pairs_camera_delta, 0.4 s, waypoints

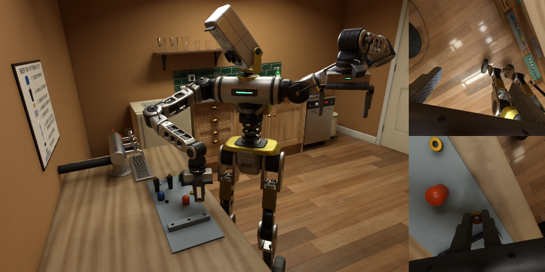R -20 250 1024, 5 94 33, 100 -6 2, 17. L 426 -73 786, 5 94 34, -91 -10 40, 110. Base. Camera 641, -5 -94 -34

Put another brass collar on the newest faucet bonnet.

R: position x=-79 y=-96 z=+87 rotation rx=-0.7 ry=-19.4 rz=-6.6 grip=-17 | L: position x=+0 y=+0 z=+0 | base forward=+0 left=+0 turn_left=+0.0
